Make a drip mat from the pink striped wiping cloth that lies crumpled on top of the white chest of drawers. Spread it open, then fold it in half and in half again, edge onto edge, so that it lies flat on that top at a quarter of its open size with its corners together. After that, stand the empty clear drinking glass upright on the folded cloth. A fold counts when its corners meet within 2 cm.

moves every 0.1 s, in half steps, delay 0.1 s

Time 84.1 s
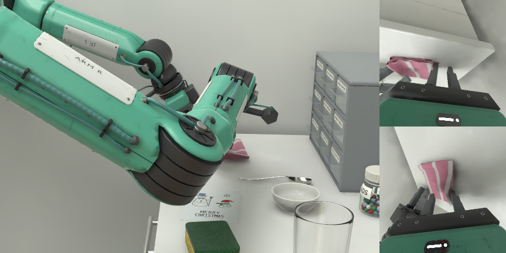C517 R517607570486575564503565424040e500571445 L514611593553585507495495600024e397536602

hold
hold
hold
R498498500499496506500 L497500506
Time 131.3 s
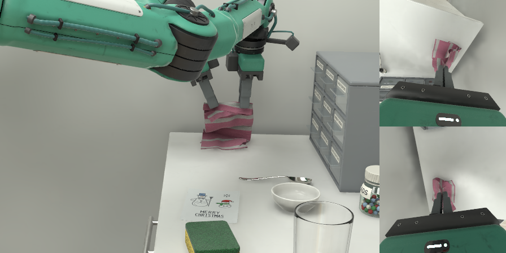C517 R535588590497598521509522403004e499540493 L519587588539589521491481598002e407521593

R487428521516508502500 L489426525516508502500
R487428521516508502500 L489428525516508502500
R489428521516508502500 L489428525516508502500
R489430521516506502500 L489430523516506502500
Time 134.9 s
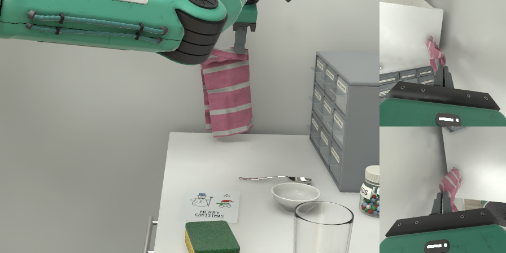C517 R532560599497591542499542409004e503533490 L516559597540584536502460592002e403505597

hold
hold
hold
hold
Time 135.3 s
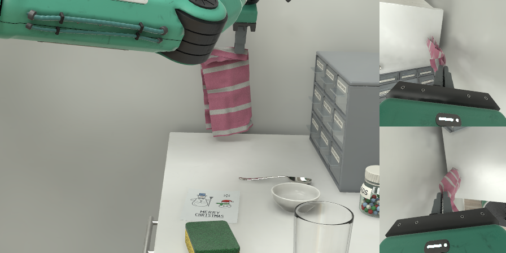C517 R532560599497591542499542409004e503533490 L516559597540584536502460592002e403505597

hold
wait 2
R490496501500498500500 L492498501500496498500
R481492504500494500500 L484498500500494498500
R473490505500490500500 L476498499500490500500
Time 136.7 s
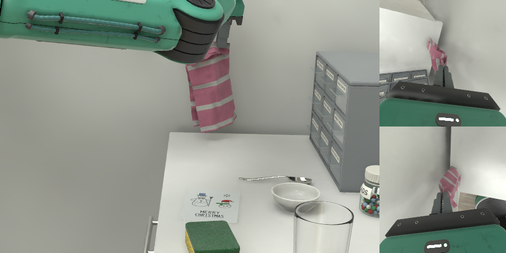C517 R522558601491591541513542410004e501533492 L507559597534584543487459590002e399502601

hold
hold
hold
hold
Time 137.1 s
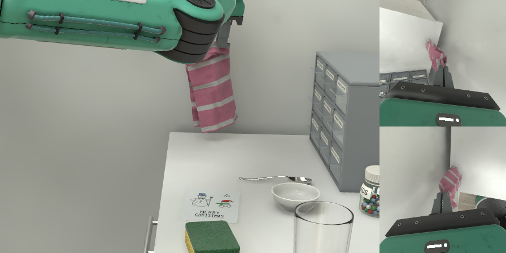C517 R522558601491591541513542410004e501533492 L507559598534584543487459590002e399502601

hold
hold
hold
hold
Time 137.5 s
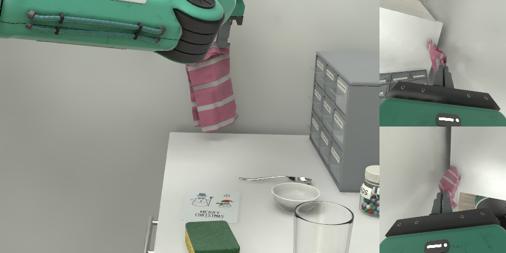C517 R522558601491591541513542410004e501533492 L507559597534584543487459590002e399502601

hold
hold
hold
hold
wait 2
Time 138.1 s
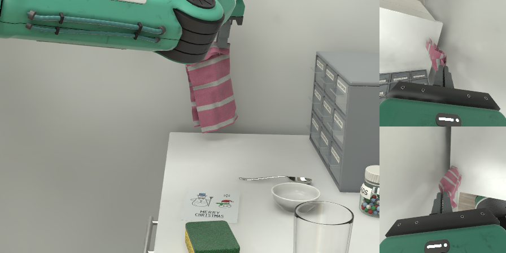C517 R522558601491591541513542410004e501533492 L507559597534584543487459590002e399502601

R499508492 L499508494
R500520484 L500520486
R503530472 L503530472
R505532462 L507532463
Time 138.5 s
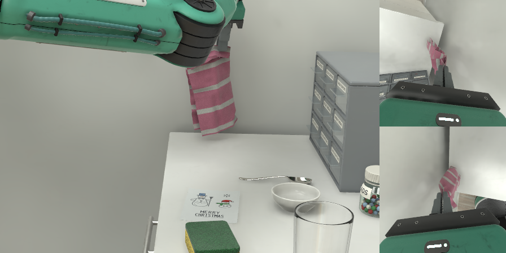C517 R522560599491591541513542410004e502535490 L507562596534584543487459590002e400503600

R507536457 L507534457498500500500
R507534457498500500500 L508536455
R507536457496500500500 L507538457496500500500
R509538459496500500500 L509536459496500498500
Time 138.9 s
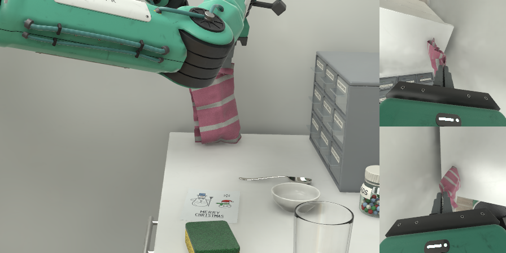C517 R524568591491591541513542410004e505541481 L509570587534584542487460591002e404507596

R509540459494500499500 L509538461494500497500
R507540459492500499500 L509540461492500499500
R509540459492500499500 L507538461492500499500
R509540461492500499500e505508476 L507538459492500497500
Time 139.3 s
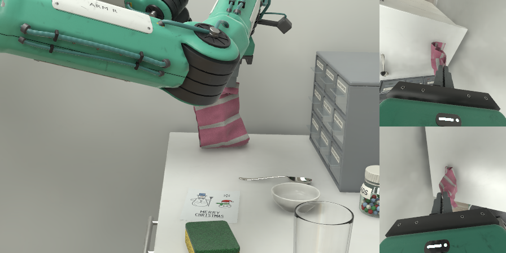C517 R527577582492593537513538408004e507545474 L512579579534586538486464592002e408512592

R511540459490500497500 L509538461490500497500
R509538459490500497500 L509540463490502497500
R509540459488502497500 L509538461490502497500
R509538461488502499500 L507536463488502497500
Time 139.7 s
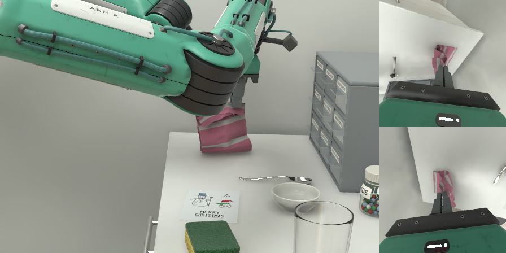C517 R529586573494595531513531406004e508547467 L514587570536587532486471595002e411519588

R508528469490502499500 L505528472490502497500
R505518478 L502520482494502499500
R499508490498500498500 L499506490
L499500496498500500500
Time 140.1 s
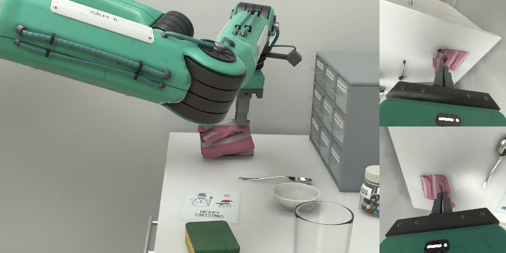C517 R532593567495597525512525404004e508549464 L516594564538589526487477596002e412524586

R496496501498500500500
R498496502 L496498501
hold
hold
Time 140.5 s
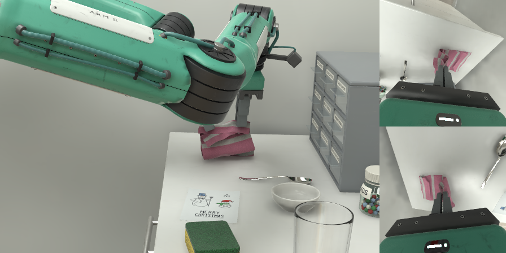C517 R532593566495597524513524404004e508549464 L516595563538589525487478597002e412524586

hold
R499500494 L499500494
R500506486498502500500 L500502488498502500500
R501510478496504500500 L500506480496504500500
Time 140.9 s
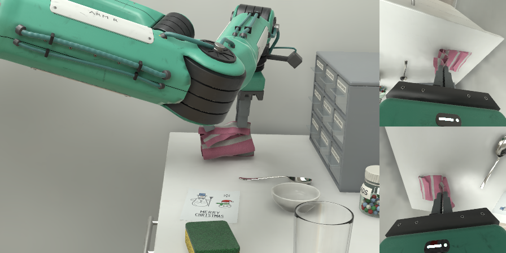C517 R532594565495597523512524404004e508549464 L517595563538589525488478597002e412524585

R503512472496504498500 L501508474496504498500
R504514470496504498500 L501510472496504498500
R502516470496506500500 L501510472496506500500
R501518472 L500512472496506500500
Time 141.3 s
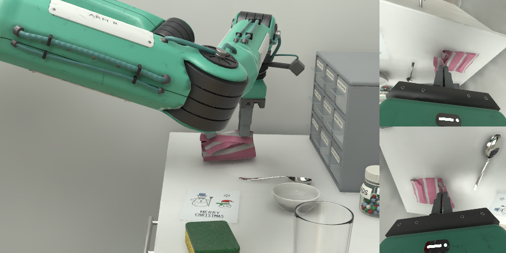C517 R533597560497598521509521403004e509550460 L518597557539589522490481598002e413526584

R499518474498504500500 L499514474
R498512482498504500500 L499512480498504500500
R500508488 L498506488
R499502494
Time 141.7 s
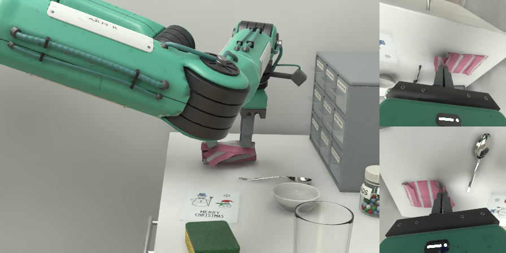C517 R534601555497598519506520402004e509552455 L518600552540590519494482598002e414528581

hold
hold
R496498500
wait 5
R498502498498502500500 L498502498498502500500
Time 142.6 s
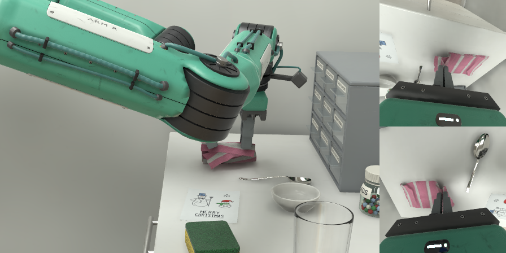C517 R534601554497598519506519402004e509552454 L518601552540590518494483598002e414528581

R499508494496504500500 L499508492
R498514488496504500500 L498514488496504498500
R498520484494506497500 L498518484494506497500
R500522486494506497500 L498522486492504499500
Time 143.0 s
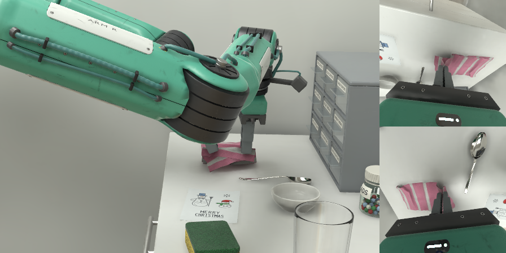C517 R534604552498599517504517402004e508553454 L518603550541590515496485599002e414530581

R499522490494504499500 L498522488494504499500
R499518492494502499500 L499516494496504500500
R499512496 L499510496496502500500
R498504498
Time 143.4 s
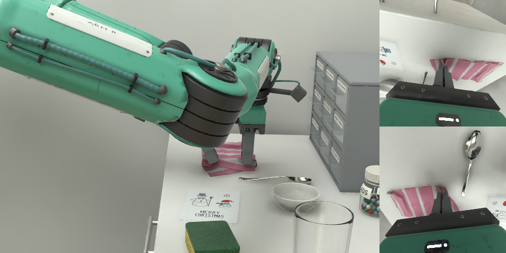C517 R534609550499599513501513401004e508554454 L519608548542590511499489599002e414533581

hold
hold
R498496500500500500540 L496496500500500500540
L496496501500500500540
R498494502 L498494502500500500538
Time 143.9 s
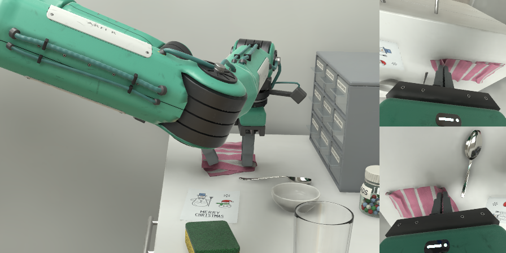C517 R534609550499599513501513401008e508555454 L519608548542590510499489599006e414534581

R496492503 L498492502
R498492504 L498492502
R498490504 L496490503
R497478506 L497480508
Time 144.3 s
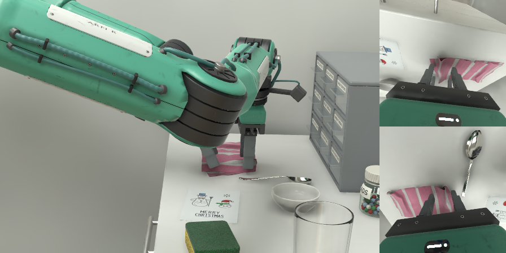C517 R534608551499599513501513401044e508554454 L519607548541590510499489599044e414533581

R498468514498502500500 L498470516
R502472531494502503500 L496474534495500505500
R504484547491500507500 L496486552490500513500
R507496555487500508500 L496500564488502519500
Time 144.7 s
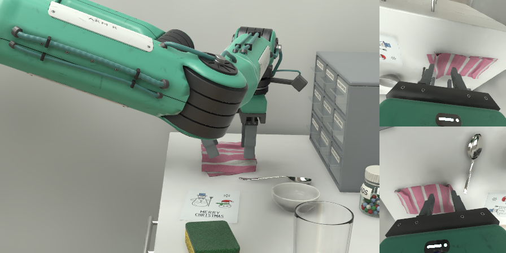C517 R535604554498599511500511401044e508552460 L518602552540591509499491600044e413531583

R509504556485502508500 L498508564488502519500
R507504543489502505500 L496508548492500515500
R503502527494502503500 L496506532495500509500
R501498510 L496500514
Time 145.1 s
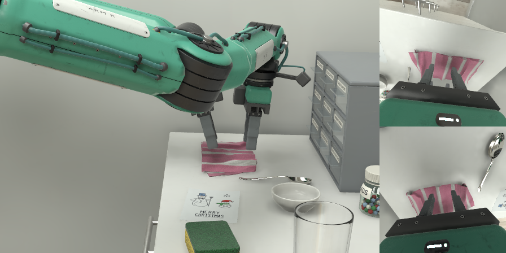C517 R537605566492600501499501400044e504548479 L518604565528596501501499600044e413533583

hold
hold
L498498500500500500500
hold
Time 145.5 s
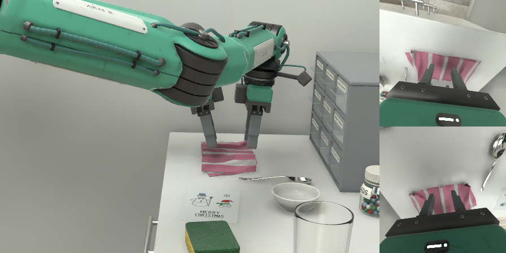C517 R537605567491600500499500400044e503548482 L518604567526597500501500600044e413534582

L496498500
R497498496 L496496498
R496498487 L498496488
R495496475498500500500 L500496472500500498500
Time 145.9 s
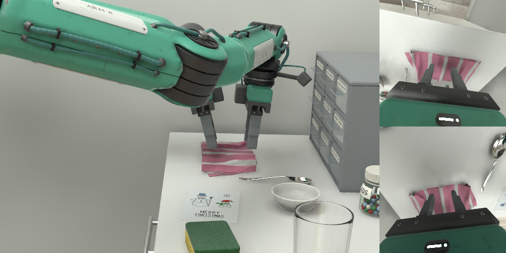C517 R537605567491600500499500400044e503548482 L518604567526597499501500600044e413534582

R493496459 L500496454500500496500
R492496449 L501496442501500494500
R493500445e515506443 L502500438501500494500
R492502455 L501504446499500494500
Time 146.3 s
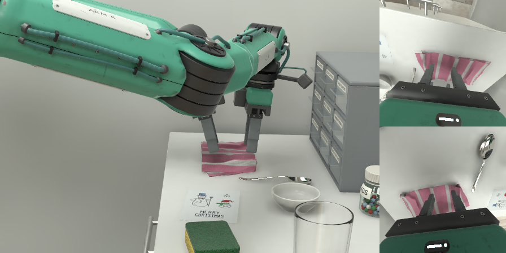C517 R536605559491600499499499400044e505550473 L519604558528596500501500600044e414534580

R495510477 L499512474
R496516501 L498518502
R496512516 L496514514
R498506520 L496508516
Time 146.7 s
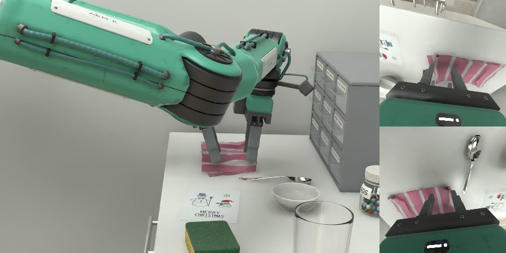C517 R536607554491600500499500400044e507551467 L520607551531595499501500600044e415535578

R498502518 L496504516
R498506514 L496504514
R497510512 L497506510
R497512510 L497508508
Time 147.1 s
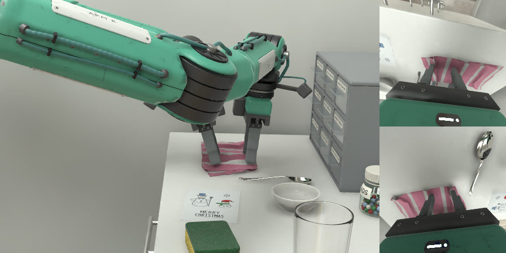C517 R536609558491600499499499400044e505551471 L520609555531595499501501600044e414536579

R497508506 L497506506
R498504504 L498504502
hold
L496498500
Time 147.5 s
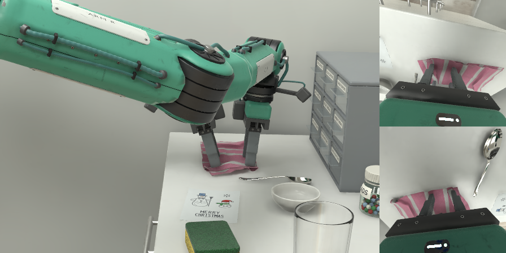C517 R536611559491600499499499400044e504552473 L520611556531595499501501600044e414538578

hold
hold
R498502500498500500500 L496500500498500500500
R498504500494500499500 L496502500496500500500
R496504500 L498506500496500500500
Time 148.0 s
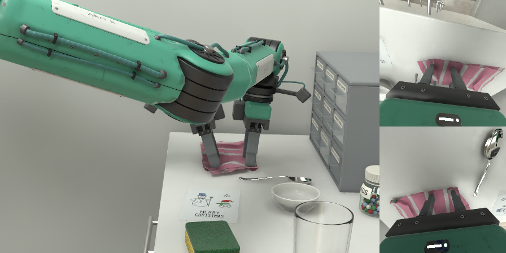C517 R536612559491600499499499400044e504552474 L520611556531595499501501600044e414538578

R498506500 L498506500
L496506500
R498506500
hold
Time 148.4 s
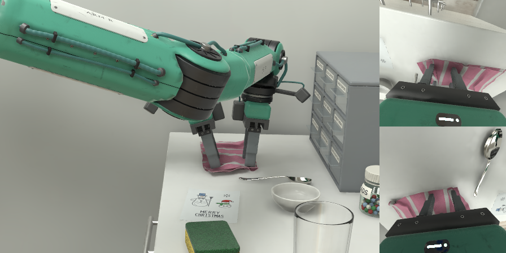C517 R536612559491600497499496400044e504551476 L520611556531595497501503600045e414538578

hold
hold
R498506500498500500500
hold
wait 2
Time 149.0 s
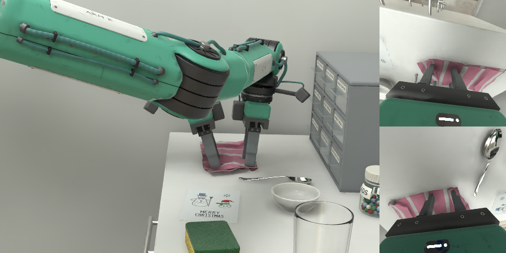C517 R536612559491600495499495400044e504551477 L520611556531595497501503600045e414539578

L498498500500500500500
hold
hold
hold
hold
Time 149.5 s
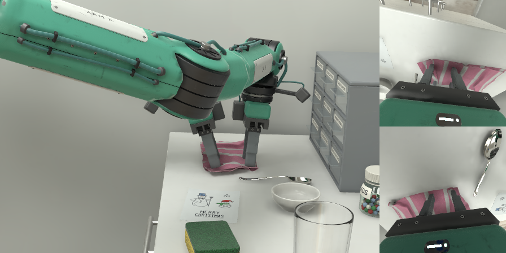C517 R536612559491599495499495400044e504551476 L520611556531595497501503600044e414538578

R496506498502500500514 L496504501500500500510
L496506501
R498506498 L496506501502500500500
hold
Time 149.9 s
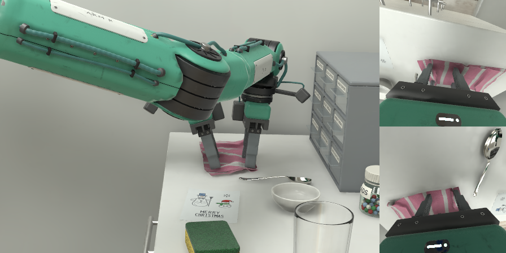C517 R536612559491600496499496400058e504551476 L520611556531595497501502600054e414538579

R498506498
hold
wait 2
R498508498502500500500
R498510498506500501500
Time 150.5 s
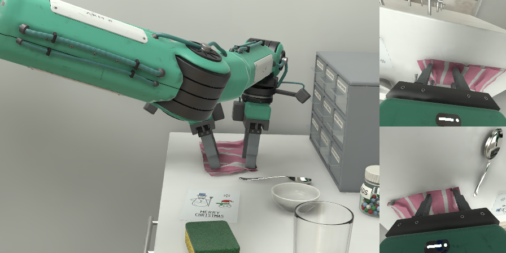C517 R536612559491600497499497400058e504552475 L520611556531595498501502600054e414538578

hold
R498508498500500500500
hold
hold
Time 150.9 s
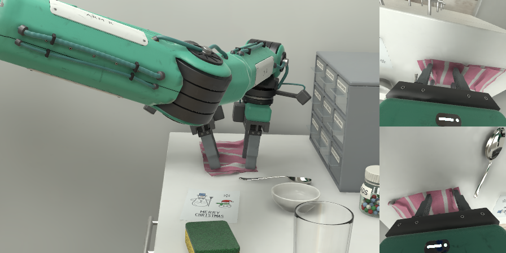C517 R536612559491600500499500400058e504552473 L520611556531595498501502600054e414538578

R496508498500500500518 L498508504500500502510
R497508496 L497508506502500502500
hold
hold
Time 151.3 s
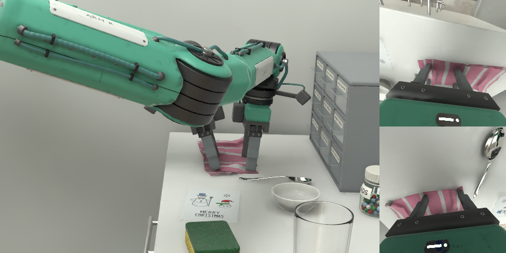C517 R536612558491600501499500400076e504553473 L520611556531595498501501600064e414538578

R498508500498500500500
hold
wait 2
R499508496500500500513 L496502503
L496496503
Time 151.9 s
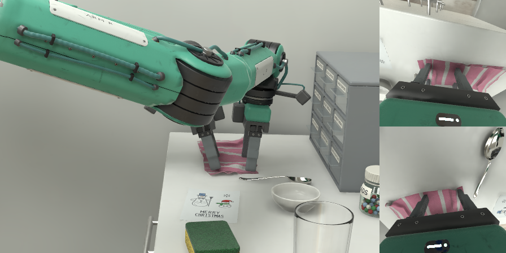C517 R536612559491600500499500400077e504553473 L520611556531595498501501600064e414538578

R497510494 L498490504
R497510494 L499486506
L498488504
hold
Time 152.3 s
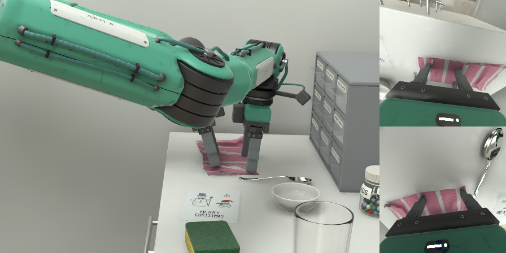C517 R536612558492600501499501400088e505553472 L520610557530595499501501600064e414537579

hold
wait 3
L500500500
hold
hold
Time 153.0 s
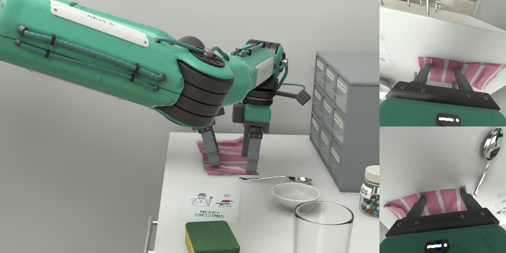C517 R536612558492600501499501400088e505553471 L520610557530595499501501600064e414537579

L496498500
hold
L498498502500500498480
L496494503502500498500
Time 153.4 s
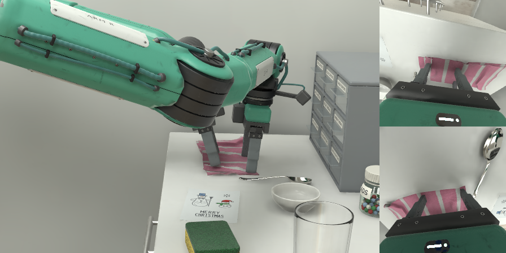C517 R536612558492600501499501400088e505553471 L520610557530595499501501600064e414537579

L491492505504500500500
L489496507506500501500
L489504509506500499500
L491508505
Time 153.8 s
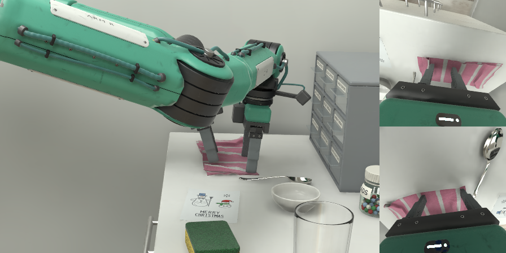C517 R536612558492600501499501400088e505553471 L519609558531595501501498600044e413536580

L496510500502500500500
L497508492
L498502486
L498498482
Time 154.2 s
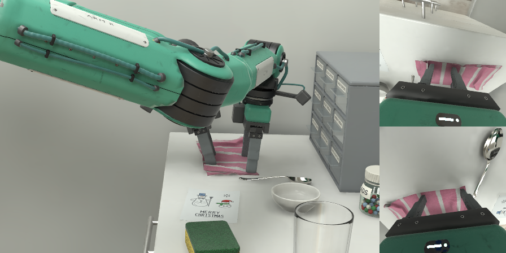C517 R536612558492600501499501400088e505553471 L518611558531595503501496600044e413537580

L499498480
L497498477
L497500479
L498500488
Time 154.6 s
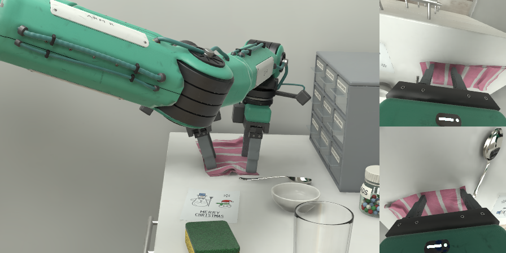C517 R536612558492600501499501400088e505553471 L518611554531595503501496600044e414537579

hold
hold
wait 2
R497498496 L498490500
R496488498 L498482504
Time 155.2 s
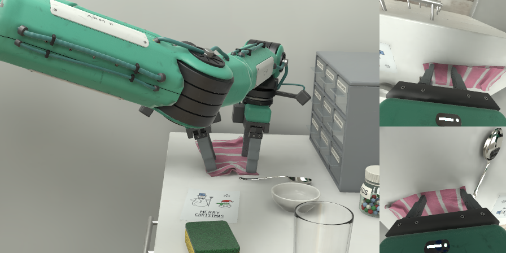C517 R536612558492600501499501400089e505553471 L518611552531595503501496600044e414537578

R499478512 L500478518498500502500
R501474526 L500480534
R500480536 L498486546498500504500
R499490538 L500490550498500504500
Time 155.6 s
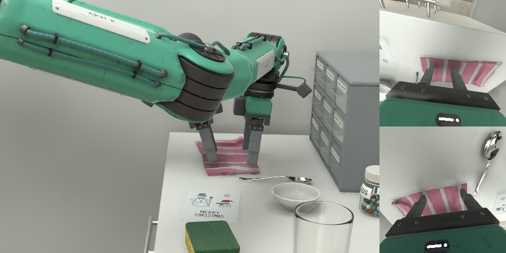C517 R536609561491600500499500400089e505551474 L518607557530595502501497600044e414535580

R501494538 L501492553498500504500
R501494536 L502494551498500504500
R500496528 L499494538498500504500
R500496518 L499494524
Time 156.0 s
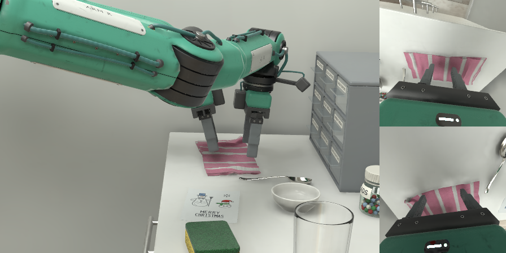C517 R537608570491600500499500400089e501548484 L519606568526596500501500600044e413535581

R497496508
L496498501
hold
hold
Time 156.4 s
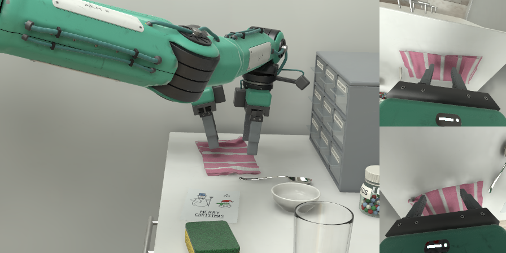C517 R537608571491600500499500400089e500547488 L519606570526597500501500600044e414535581

R496498500498500500500
hold
R496498501500496500460 L496500500500496500500
R496498503500490500460 L497504496500488500500
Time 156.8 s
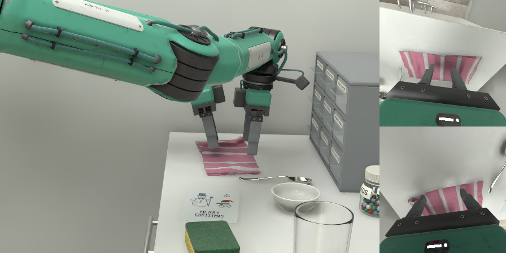C517 R537608571491600499500499400089e500547488 L519606571526597500501500600044e414535581

R496502503500486500460 L499510494500486500500
R496506503500486500477 L499514496500488500500
R496512501 L496516498500492500500
R496516500500496498500 L496516500
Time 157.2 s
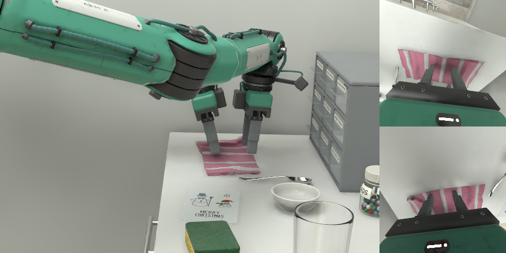C517 R537609572491600499509499400045e499547490 L520609570525597502492500600044e414536579

R496516498 L496516500
R496514498500500500500 L496514500
R496510500 L496510500
L496508500500498500500
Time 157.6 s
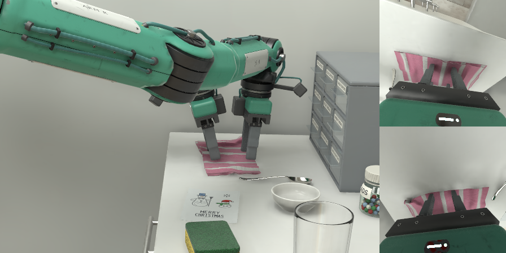C517 R537613572491600499510500400044e498549490 L520612570526597502491500600044e415538578

R498506500
L496508500500500500500
hold
hold
